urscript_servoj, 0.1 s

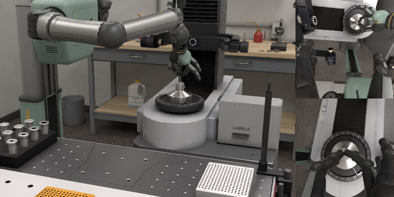R joints 87 19 -79 82 -70 18 145, 558 82 185, -11 59 -80, 98 19 0, 0, tips 0 -11 145, 23 80 144, 0 5 147, -23 80 144. L joints 161 12 -141 88 -75 68 -128, 499 173 466, 0 0 -100, 0 -100 0, 126, tips 0 76 145, 23 -74 147, 0 -74 147, -23 -74 147. Torso joints 775. Camera 1020 -1668 597, -32 91 -28, 94 33 0
servoj([1.5158, 0.3372, -1.3793, 1.4265, -1.2175, 0.3126, 2.5346]) # right
rq_move(255) # right
set_thumb([0.000, -0.011, 0.145]) # right
set_index([0.023, 0.080, 0.144]) # right
set_middle([0.000, 0.005, 0.147]) # right
set_ring([-0.023, 0.080, 0.144]) # right
servoj([2.8108, 0.2088, -2.4696, 1.5343, -1.3018, 1.1914, -2.2425]) # left
rq_move(0) # left
set_thumb([0.000, 0.076, 0.145]) # left
set_index([0.023, -0.074, 0.147]) # left
set_middle([0.000, -0.074, 0.147]) # left
set_ring([-0.023, -0.074, 0.147]) # left
set_torso([0.775])

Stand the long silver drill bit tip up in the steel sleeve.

servoj([1.5089, 0.3408, -1.3805, 1.4319, -1.2141, 0.3076, 2.5337]) # right
set_thumb([0.000, -0.008, 0.144]) # right
set_index([0.023, 0.087, 0.140]) # right
set_middle([0.000, 0.000, 0.144]) # right
set_ring([-0.023, 0.087, 0.140]) # right
